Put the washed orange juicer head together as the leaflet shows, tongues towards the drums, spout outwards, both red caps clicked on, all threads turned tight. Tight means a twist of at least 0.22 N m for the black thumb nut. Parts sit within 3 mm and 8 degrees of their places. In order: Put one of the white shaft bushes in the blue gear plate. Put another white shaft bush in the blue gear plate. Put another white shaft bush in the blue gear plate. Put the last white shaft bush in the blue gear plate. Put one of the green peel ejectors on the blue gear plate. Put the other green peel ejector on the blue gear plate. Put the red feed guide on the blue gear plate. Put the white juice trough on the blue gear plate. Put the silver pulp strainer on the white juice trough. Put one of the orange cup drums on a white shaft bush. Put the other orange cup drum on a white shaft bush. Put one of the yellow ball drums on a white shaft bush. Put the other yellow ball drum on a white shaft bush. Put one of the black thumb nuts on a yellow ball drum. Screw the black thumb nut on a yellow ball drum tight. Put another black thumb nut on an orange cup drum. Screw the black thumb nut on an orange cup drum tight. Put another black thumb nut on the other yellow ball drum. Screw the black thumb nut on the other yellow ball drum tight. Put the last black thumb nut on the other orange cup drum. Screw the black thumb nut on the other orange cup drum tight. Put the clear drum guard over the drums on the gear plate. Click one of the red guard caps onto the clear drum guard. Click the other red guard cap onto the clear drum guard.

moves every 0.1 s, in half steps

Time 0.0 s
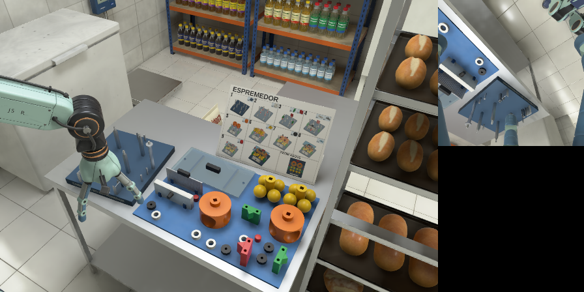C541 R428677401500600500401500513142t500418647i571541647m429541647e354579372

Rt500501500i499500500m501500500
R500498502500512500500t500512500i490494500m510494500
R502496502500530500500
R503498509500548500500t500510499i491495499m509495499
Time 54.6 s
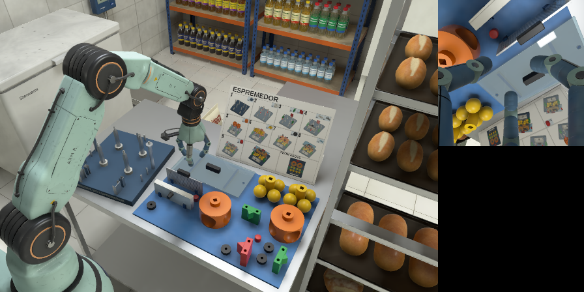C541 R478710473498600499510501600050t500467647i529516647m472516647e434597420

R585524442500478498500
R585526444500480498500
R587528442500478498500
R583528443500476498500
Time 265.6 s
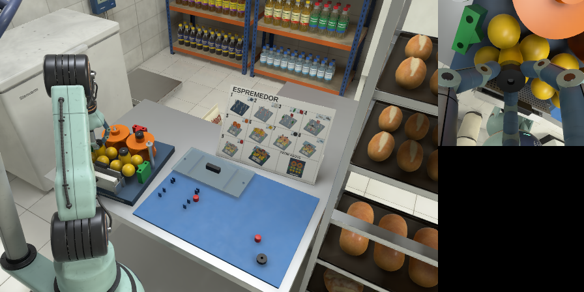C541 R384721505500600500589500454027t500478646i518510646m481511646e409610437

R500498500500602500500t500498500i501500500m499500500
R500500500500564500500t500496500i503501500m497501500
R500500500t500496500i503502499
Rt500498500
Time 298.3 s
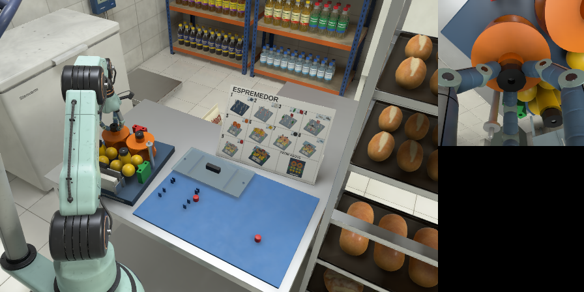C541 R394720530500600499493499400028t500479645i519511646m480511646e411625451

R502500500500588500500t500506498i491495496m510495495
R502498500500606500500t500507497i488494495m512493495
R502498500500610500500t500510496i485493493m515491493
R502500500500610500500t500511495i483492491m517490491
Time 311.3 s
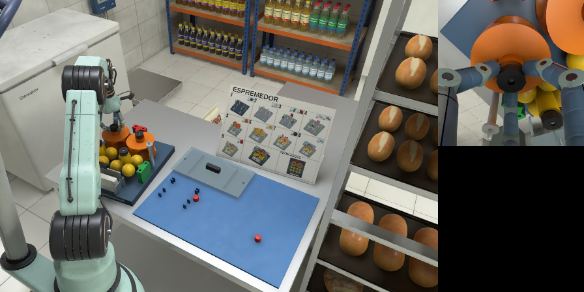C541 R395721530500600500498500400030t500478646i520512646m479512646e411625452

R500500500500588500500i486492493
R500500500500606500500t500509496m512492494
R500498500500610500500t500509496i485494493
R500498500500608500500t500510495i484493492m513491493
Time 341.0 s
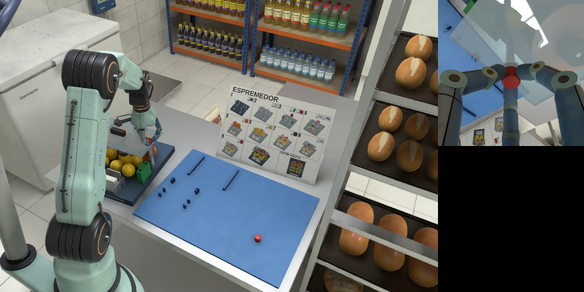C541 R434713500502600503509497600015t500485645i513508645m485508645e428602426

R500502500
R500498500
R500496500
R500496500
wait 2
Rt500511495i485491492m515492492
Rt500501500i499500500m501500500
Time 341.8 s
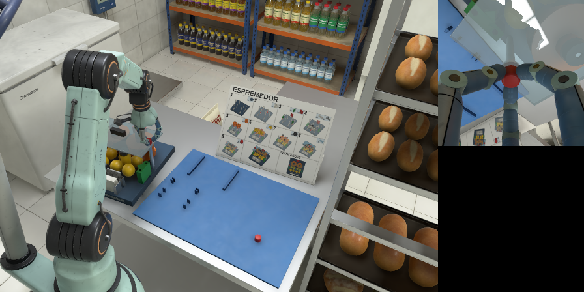C541 R434713500502600503509497600016t500485645i513508646m485508645e428602426

Rt500498500i502501500m498501500
Rt500496499i503502499m497502499
Rt500497499i502501499m498501499
hold
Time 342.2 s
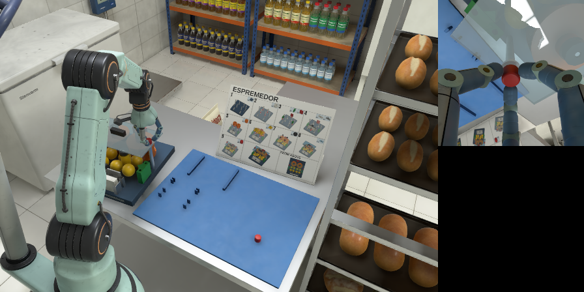C541 R434712500502600503509497600023t500480645i516510645m482510645e428602426

Rt500499501i503501501m499501501
Rt500498501i503502501m499501501
R500488500t500497501m498501501
R500466498i502501501
R512456490t500498501
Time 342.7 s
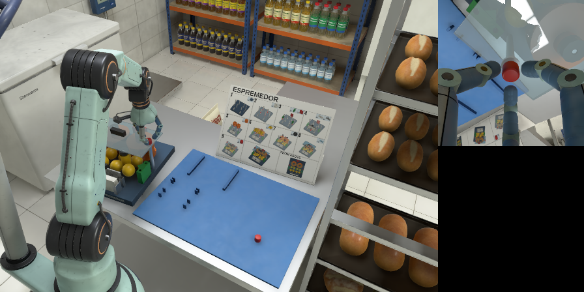C541 R434709500502600503509497600029t500478646i519511646m480511646e428601424

R528462478m499501500
R547472463498498500500t500496500i504502500m496503500
R564482448t500496500
R576494438t500497500
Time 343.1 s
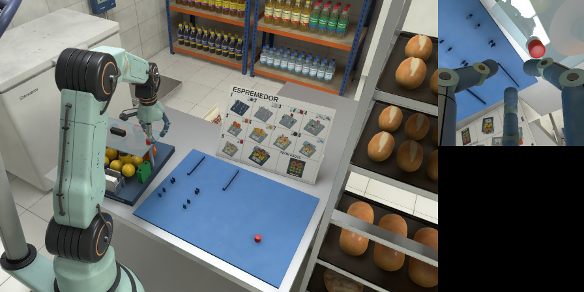C541 R444702492501600502508497600036t500474646i522513647m477513646e429597416

R580504435m499501500
R580510435
R580514435498500500500
R580516435
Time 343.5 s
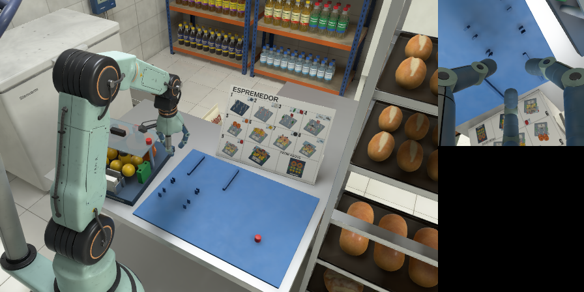C541 R461704478501600502508498600038t500473646i523514647m476514646e432594409

R580518437498500500500
R578522436
R578524436
R580524437
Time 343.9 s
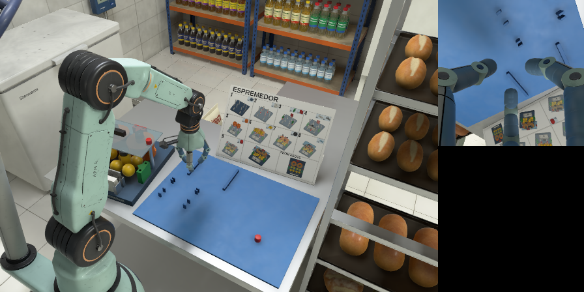C541 R479709464500600502508498600038t500473646i523514647m477514646e436594406

R578528436
R578530438
R578532438498498500500
R578532438
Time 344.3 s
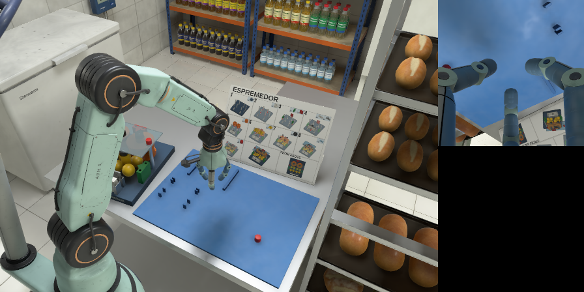C541 R496715450500600502507498600038t500473646i523514647m477514646e444596407

R578534438
R578538438
R575542440
R573544442
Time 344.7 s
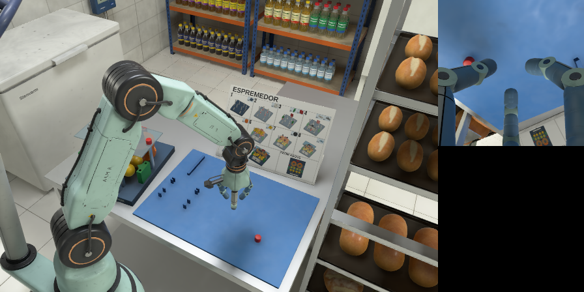C541 R513723436499600502507498600038t500473646i523514647m477514646e456601407

R571548443
R566552446496500499500
R556552455
R542550469
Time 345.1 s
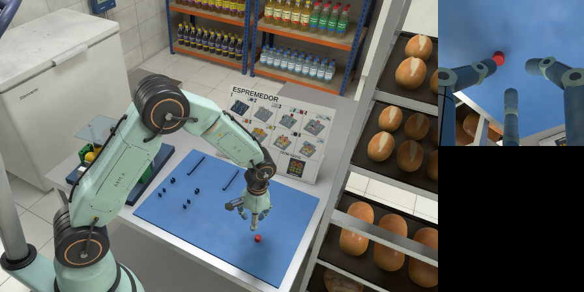C541 R527734424499600500507500600038t500473646i523514647m477514646e469609407

R523544482
R512532492
hold
R500502500
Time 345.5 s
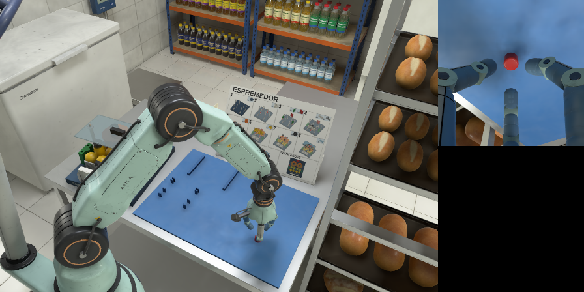C541 R531741422499600500507500600038t500473646i523514647m477514646e475614407

hold
hold
R500522500
R500544502t500504500i497498500m503498500
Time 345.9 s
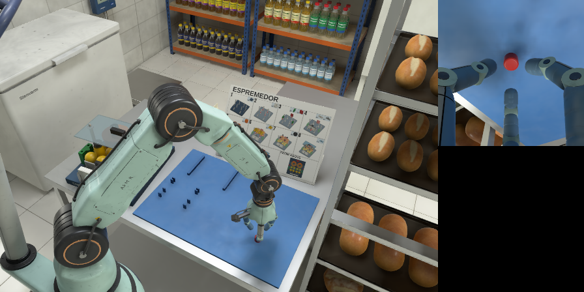C541 R530743422500600500507500600038t500473646i523514647m477514646e475614407

R500548502t500506498i492495497m507496497
R500538500t500503500i497499500m503498500
R500520500t500507498i491495496m508495497
R500506500t500498501i501501501m498501501
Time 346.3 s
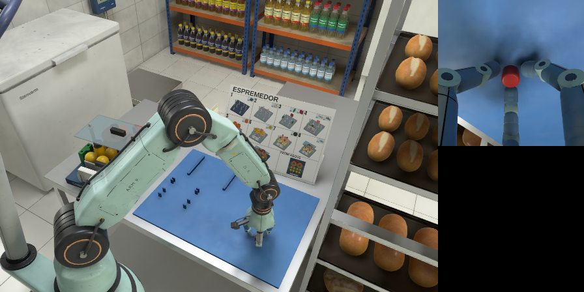C541 R530751422500600500507500600026t500479646i518510645m482510645e479619409

Rt500498501i503501501m498501501
Rt500502501i500500502m500500502
Rt500504500
Rt500505500i496498500m503498500
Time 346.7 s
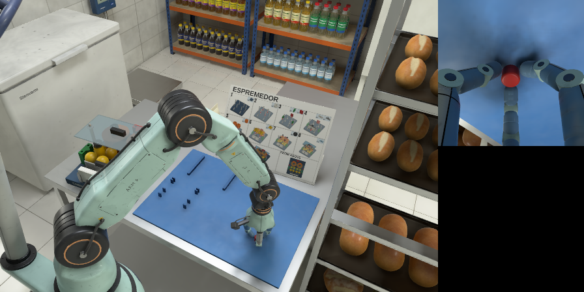C541 R530751422500600500507500600024t500481646i517510647m482510646e479619409

Rt500504500i496498500m504498500
Rt500499500i499500500m501500500
Rt500508496i489493494m512493494
Rt500517491i478487486m522487486
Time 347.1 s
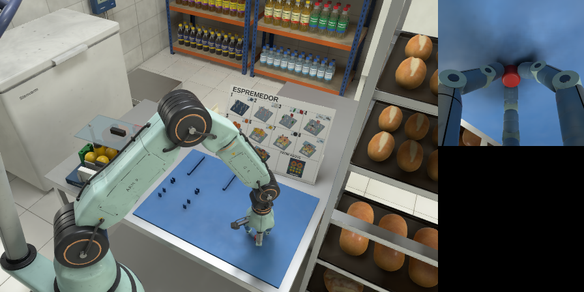C541 R530751422500600500507500600019t500483646i515508646m485509646e479619409

Rt500522487i472484479m528484479
Rm527485480
Rt500521488i473486481
hold
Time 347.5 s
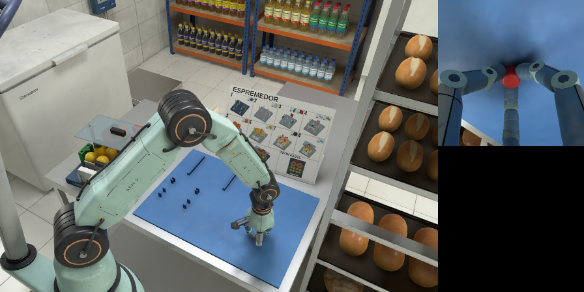C541 R530751422500600500507500600015t500485645i513507645m486508645e479619409

Rm526484481
hold
R500496500
R495478503
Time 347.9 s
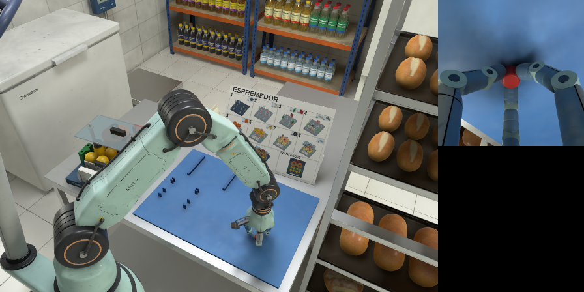C541 R530751422500600500507500600015t500485645i513507645m486508645e479619409

R486458510
R467448525
R448446540
R433448549
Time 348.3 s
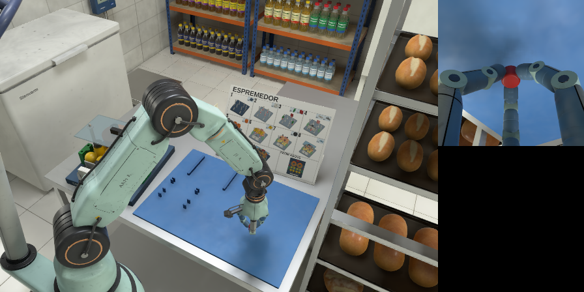C541 R524740427500600500507500600015t500485645i513507645m486508645e470611409

R426450554
R423454556
R419456557
R419460557
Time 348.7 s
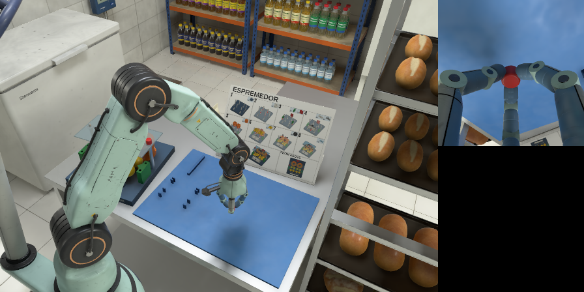C541 R507730439500600500507500600015t500485645i513507645m486508645e456602410

R419464557
R417464559
R417464559
R417468557
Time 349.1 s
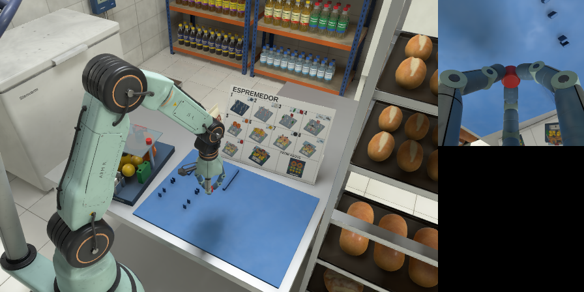C541 R489722452501600500507500600015t500485645i513507645m486508645e444597410

R417468559
R417468559
R415470560
R415472558
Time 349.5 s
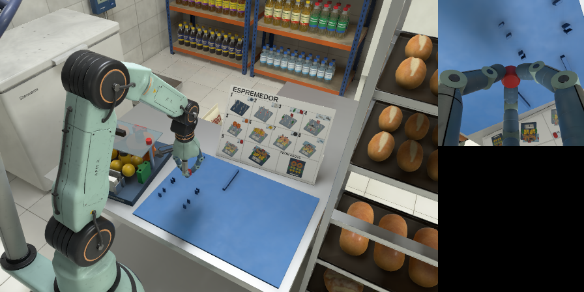C541 R470715464501600500507500600015t500485645i513507645m486508645e436595409

R415472558502502502500
R415474558
R415474558i473487481
R415476558
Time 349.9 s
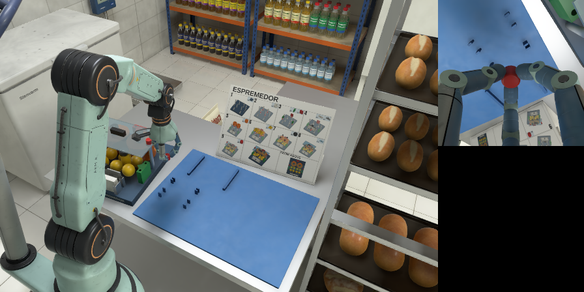C541 R451709477501600500508500600015t500485645i513507645m486508645e431594410

R411476560500500502500
R413478558
R413480558
R411480558
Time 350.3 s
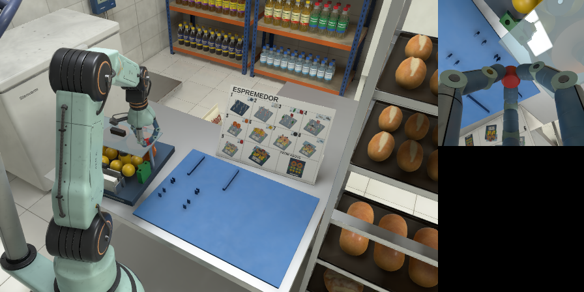C541 R432703490501600499508501600015t500485645i513508645m486508645e427596416

R411482556
R411484558
R411486558
R409488557
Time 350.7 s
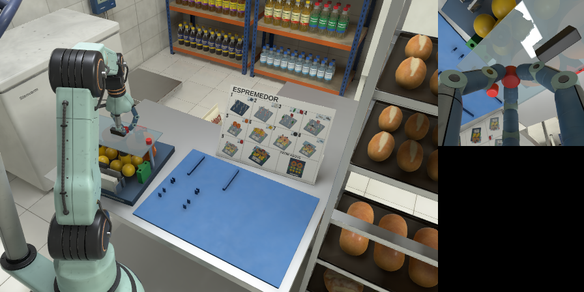C541 R412700502501600499508501600015t500485645i513508645m486508645e421600424

R409490555
R409492555
R409496555
R409504555
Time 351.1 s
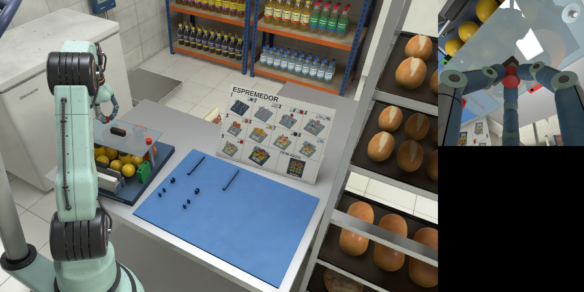C541 R392698514501600499508501600015t500485645i513508645m486508645e413608435

R410512553
R421524547502502500500
R434536539
R461540524m527485481
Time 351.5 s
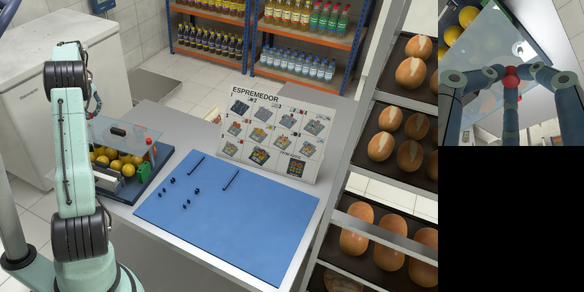C541 R375703525501600499509501600015t500485645i513508645m486508645e403619446

R482538511
R495522503
R500508500
hold
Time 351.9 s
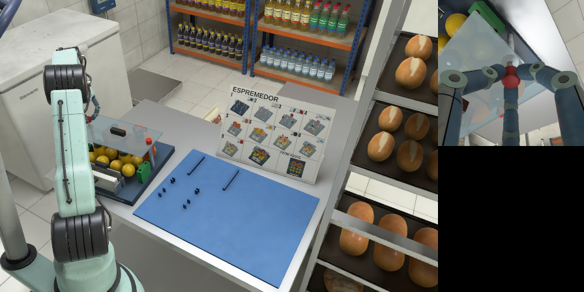C541 R372708526501600500508500600015t500485645i513508645m486508645e401622448

hold
R500506498500500502500
R500512498499500504500
R500514500
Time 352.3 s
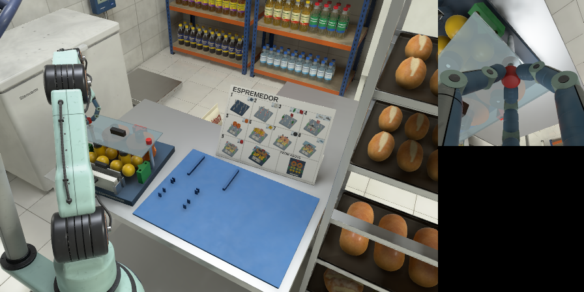C541 R372710526499600500508500600015t500485645i513508645m486508645e401622448

R500514500
R500514500
R500512500
R500512500
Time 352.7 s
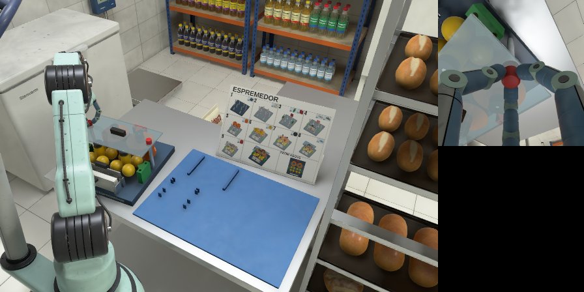C541 R372712526499600500508500600015t500485645i513508645m486508645e401623449

R500510500
R500510500
R500514500
R500516500
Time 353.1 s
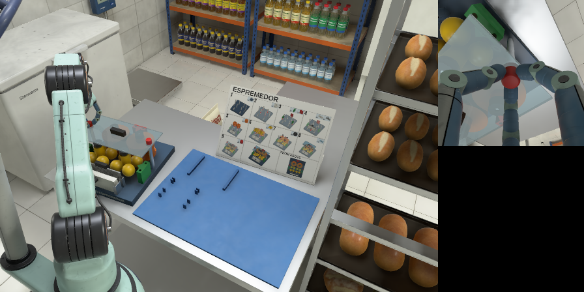C541 R372713526499600500508500600015t500485645i513508645m486508645e401623449

R500516500
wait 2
R500510500
R500502500
R500498502
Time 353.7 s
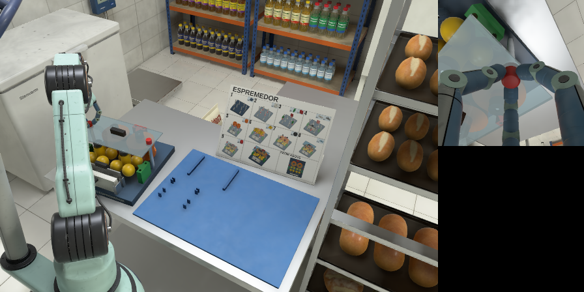C541 R372713526499600500508500600015t500485645i513508645m486508645e401623449

R500496500
R500494500
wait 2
Rt500511495i485493492m515492492
Rt500500499i499500500m501500500
Rt500498500i502501500m498501500
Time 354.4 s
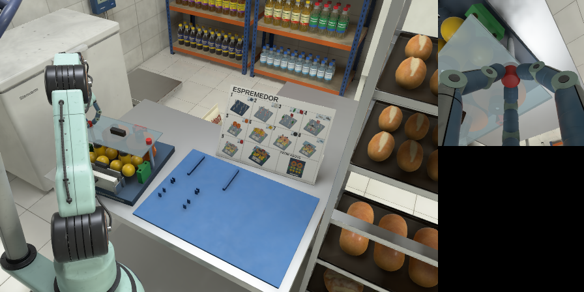C541 R372713526499600500508500600017t500484645i514508646m485509646e401623449

Rt500496500i503502500m497502500
Ri502501499m498501499
hold
R500502500t500499500i503502500m498501500
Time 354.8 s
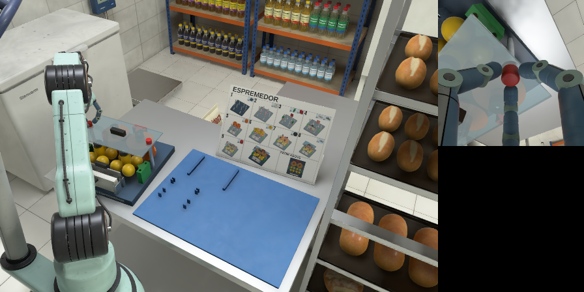C541 R372712526499600500508500600024t500480645i516509645m482510645e401622449

Rt500498501i503502501m498501501
R500490500t500498501i503502501m498501501
R500470498t500498501i502501501
R504454489t500487500i512506500m489507500
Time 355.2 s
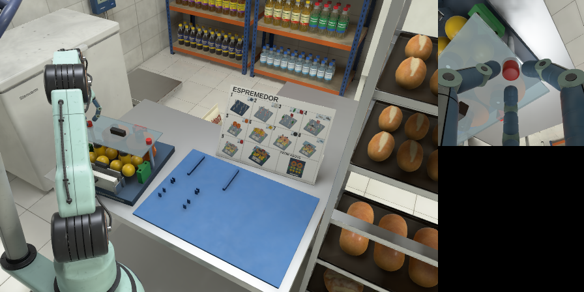C541 R372708526499600500508500600030t500477646i520512646m480511646e402622448

R508446475t500479500i518510500m482510500
R513440458
R520432443
R521434437
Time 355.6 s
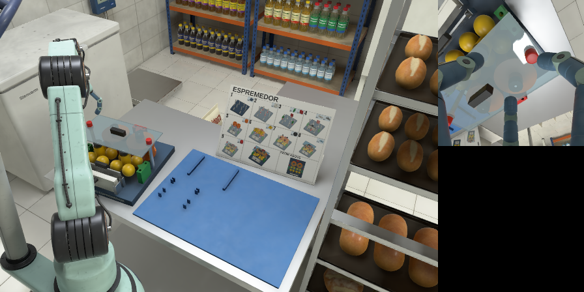C541 R376694516499600500508500600069t500457646i536521646m463521646e405611438

R521442439498500500500m499501500
R517462448
R513482462
R508496477
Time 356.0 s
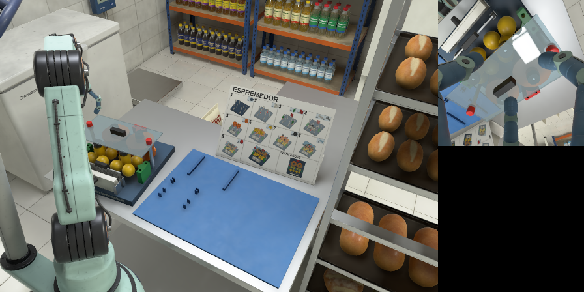C541 R379687505499600500508500600070t500457646i537521646m463521646e410602427

hold
hold
R500500500
hold
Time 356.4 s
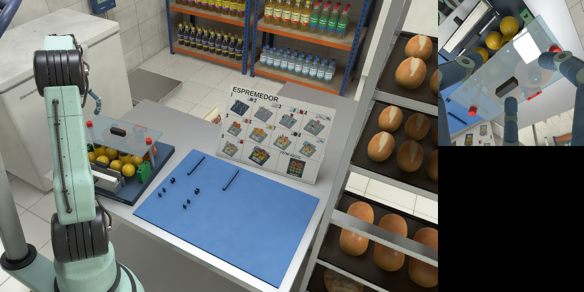C541 R379687505499600499508501600070t500457646i537521646m463521646e410602427

hold
hold
hold
hold
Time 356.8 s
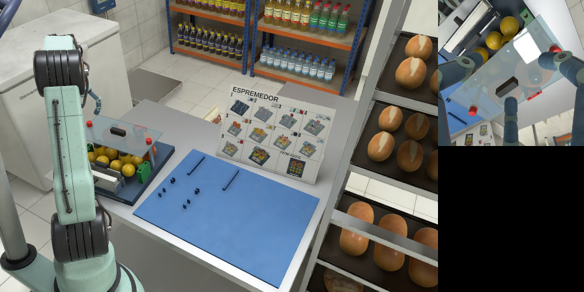C541 R379687505499600499508501600070t500457646i537521646m463521646e410602427

hold
hold
hold
hold
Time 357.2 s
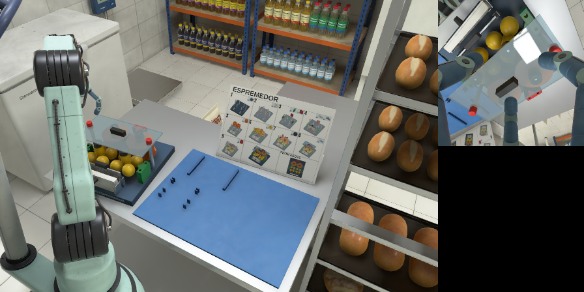C541 R379687505499600499508501600070t500457646i537521646m463521646e410602427

done
